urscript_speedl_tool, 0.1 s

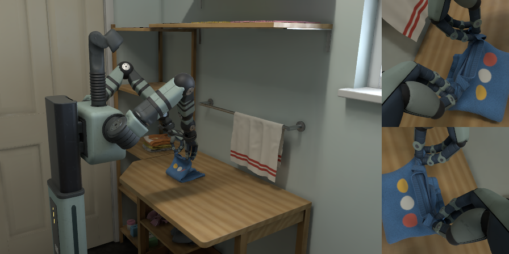R -6 605 1725, -13 98 -12, 38 16 91, 0, tips 14 36 103, 18 48 105, 4 48 105, -11 42 102. L -71 601 1821, -15 98 -10, -99 -15 -3, 0, tips 14 -38 101, 17 -49 105, 3 -49 105, -11 -45 103. Base. Camera 726, 0 25 97, 100 -1 0

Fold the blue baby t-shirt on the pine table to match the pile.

speedl(in_tool([0.004, -0.006, -0.002, 0.00, 0.00, 0.00]), a=5) # right
rq_move(255) # right
set_thumb([0.000, 0.000, 0.000]) # right
set_index([0.000, 0.000, 0.000]) # right
set_middle([0.000, 0.000, 0.000]) # right
set_ring([0.000, 0.000, 0.000]) # right
speedl(in_tool([0.004, 0.006, -0.002, 0.00, 0.00, 0.00]), a=5) # left
rq_move(255) # left
set_thumb([0.000, 0.000, 0.000]) # left
set_index([0.000, 0.000, 0.000]) # left
set_middle([0.000, 0.000, 0.000]) # left
set_ring([0.000, 0.000, 0.000]) # left
set_base([0.000, 0.000, 0.00])
